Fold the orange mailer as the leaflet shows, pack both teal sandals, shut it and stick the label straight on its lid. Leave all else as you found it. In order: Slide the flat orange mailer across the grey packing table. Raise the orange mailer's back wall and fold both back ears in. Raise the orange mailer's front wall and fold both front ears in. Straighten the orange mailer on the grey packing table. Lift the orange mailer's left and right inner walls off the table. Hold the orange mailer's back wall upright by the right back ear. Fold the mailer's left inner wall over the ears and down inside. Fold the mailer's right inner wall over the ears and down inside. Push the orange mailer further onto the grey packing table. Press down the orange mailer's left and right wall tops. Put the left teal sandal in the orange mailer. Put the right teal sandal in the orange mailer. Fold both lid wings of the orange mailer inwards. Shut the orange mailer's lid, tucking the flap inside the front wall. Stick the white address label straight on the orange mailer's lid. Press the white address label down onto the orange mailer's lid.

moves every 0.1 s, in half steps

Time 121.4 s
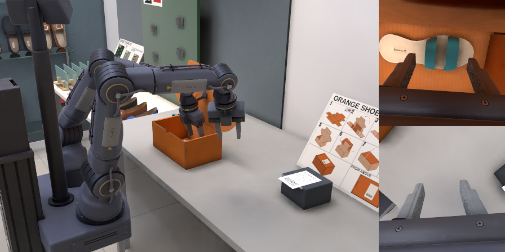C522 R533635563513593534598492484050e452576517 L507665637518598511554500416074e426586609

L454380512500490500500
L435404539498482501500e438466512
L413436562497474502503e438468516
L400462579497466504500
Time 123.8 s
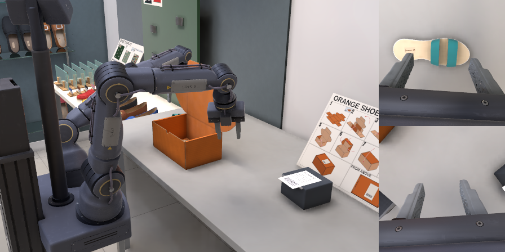C522 R533635563513593534598492484050e451576516 L488659726488598517585501553080e443610657

L523520480502490499500
hold
L497498499
L497500499
L496524505
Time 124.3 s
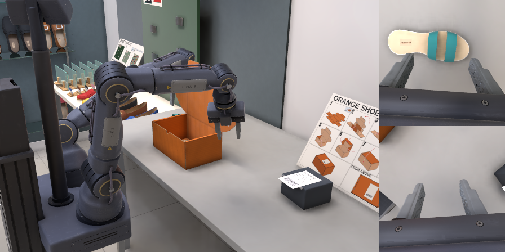C522 R533635563513593534598492484050e451576516 L490660725488598518584500555080e445611656

L493552513500498500500
L490566515
L491560512
L492554509
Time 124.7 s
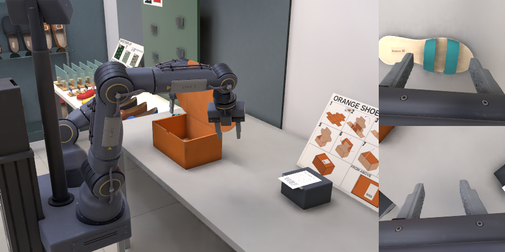C522 R533635563513593534598492484050e451576517 L488673727488598517583500555080e446614656

L492550509
L492532507
L496512500
hold
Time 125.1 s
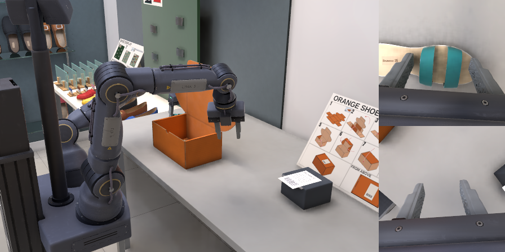C522 R533635563513593534598492484050e451576517 L487680729488598518583500555080e447615656

L499502498500500500495
hold
hold
hold
hold
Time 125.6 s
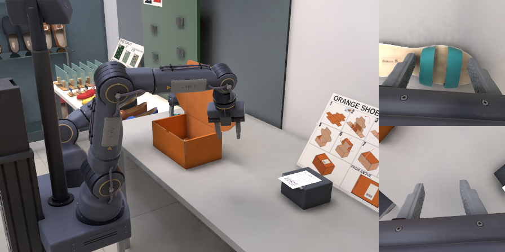C522 R533635563513593534598492484050e452576517 L487680729488598518583500555075e447616656

L499500498500500500495
hold
L498500497500500500495
hold
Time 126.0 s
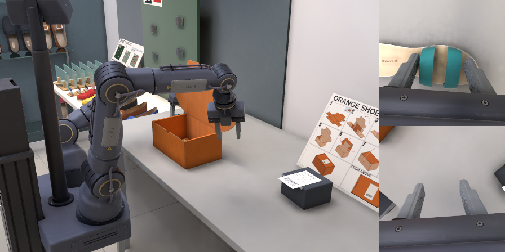C522 R533635563513593534598492484050e452576517 L487680729489598518583499556065e447615656

L499500498498500501495
hold
L499502498500500500495
hold
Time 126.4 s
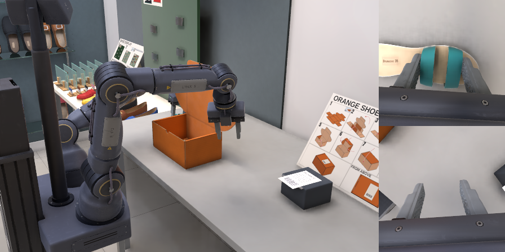C522 R533635563513593534598492484050e452576517 L487680729488598517583500556056e447615656

L499500498500500500495
hold
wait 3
L498460497
L497418499
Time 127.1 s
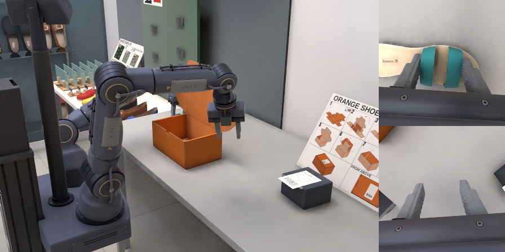C522 R533635563513593534598492484050e451576517 L487679729488598518583500556055e447615656

L485392506500506500500
L468394516497514499500
L447400523496524500500
L427406525496532500500e456454511
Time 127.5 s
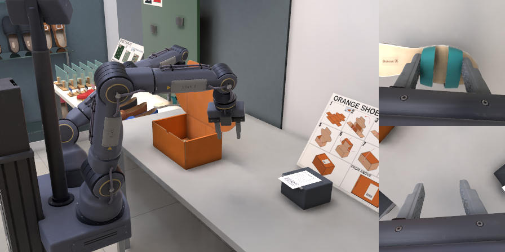C522 R533635563513593534598492484050e451576516 L481655732490598517588501547055e440607660

L410426503496538500500e450428473
L401446471496540500500e438408439
L398466441497540499500e422398418
L402482420497538499500e408408414
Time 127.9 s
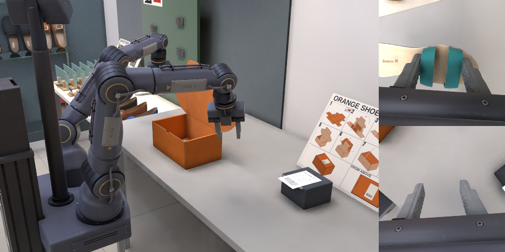C522 R533635563513593534598492484050e451576516 L461643728496599517598500520055e426589649

L419490405497538499500e399422419
L436494394498540501500
L469496384498542501500
L506498380498542501500
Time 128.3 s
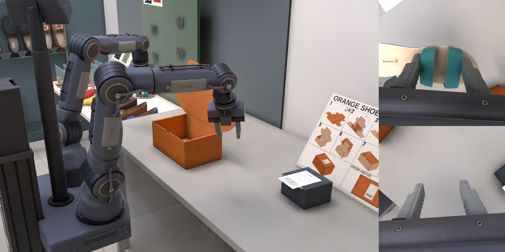C522 R533635563513593534598492484050e452576517 L448642706502599516600500490055e403574634

L533498376498540501500
L550498380500536500500
L559498384499536498500e485496460
L563502387499536498500e497500463
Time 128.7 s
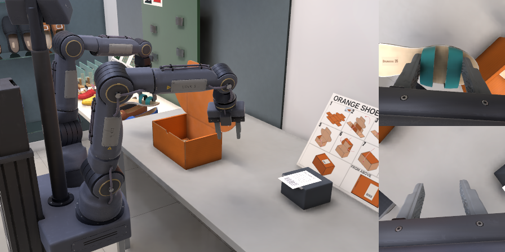C522 R533635563513593534598492484050e452576517 L458642681506599514593499462055e393572625

L565504392502536499500
L571506389502536499500
L571506394503534496500
L570508396503534496500
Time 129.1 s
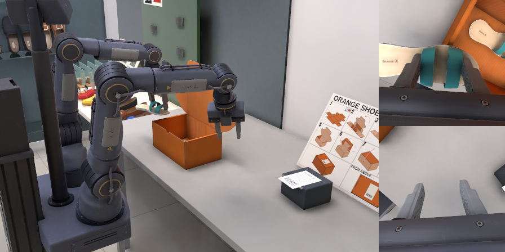C522 R533635563513593534598492484050e452576517 L470643661510599514582500442055e395573618

L572510395503536496500
L572510395503536496500e539514460
L570508396501536497500e542518460
L567508403502534499500
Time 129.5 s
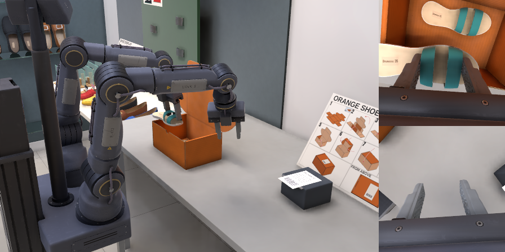C522 R533635563513593534598492484050e452576517 L488646635516598512561500421055e403576609

L540506441502520499500
hold
hold
L497496504499500498500
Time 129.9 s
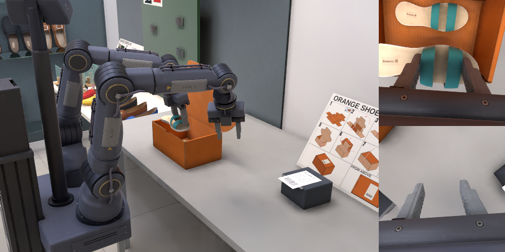C522 R533635563513593534598492484050e452576517 L493647627517598511554500416055e406577607

L499504503
L503536505
L508572509
L507590508
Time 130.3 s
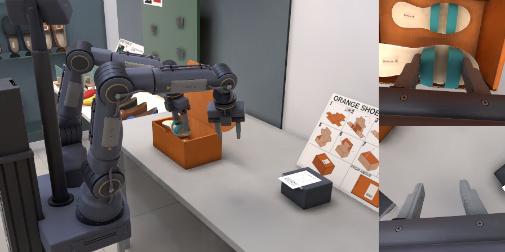C522 R533635563513593534598492484050e452576517 L494655628518598511554500416055e409578606

L502590503
L498588501
L498578501e533518489
L497558499e526516490
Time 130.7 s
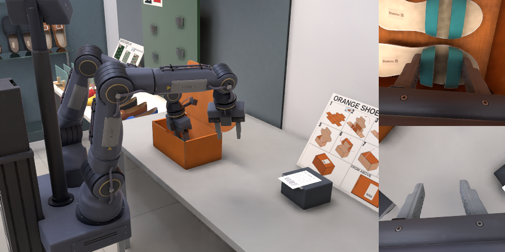C522 R533635563513593534598492484050e452576517 L495674629518598511554500416055e416582605

L496538500500500500518e518510495
L497518502
hold
hold
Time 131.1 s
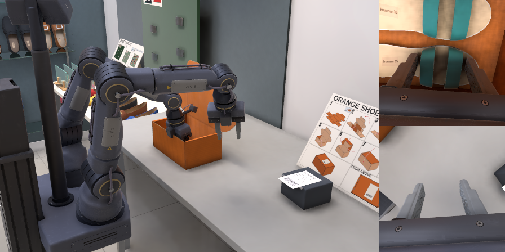C522 R533635563513593534598492484050e452576517 L495679629517598511554500416073e419583604

hold
hold
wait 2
R512480534502478495500 L494446497
R528462569502456492500 L486392496499502498497
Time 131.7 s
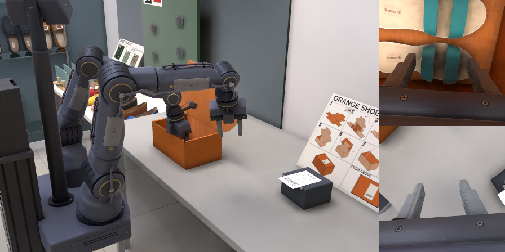C522 R535633568512593536599490494050e453576518 L494672628518598511553500415073e417582604

R533454587503448489500 L481368506499508498500
R534454589505448488500 L476374523500514496500e436468534
R536454588507448487500 L468394553500530491495e431468557
R535454586507448487500 L460418584499544487500
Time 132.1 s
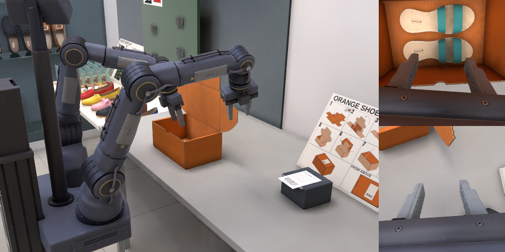C522 R543624586504591541593481531050e468579529 L489648636524597507539497408066e402575612

R534456584507448487500 L456444605498554485495
R532458581507452487500 L455456612500558484500
R519474549504470491500 L457464611500558484495
L454464611499558482500
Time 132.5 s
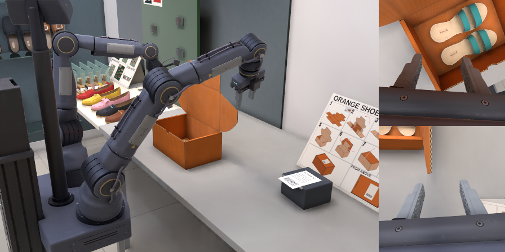C522 R549617599498590544579474555050e481586541 L481639659536593493497494400056e388572635

R497496499 L453462612499560482495
R497498499 L454462611501560481500
L464466612500562479495
L477468614501564477500e568520544
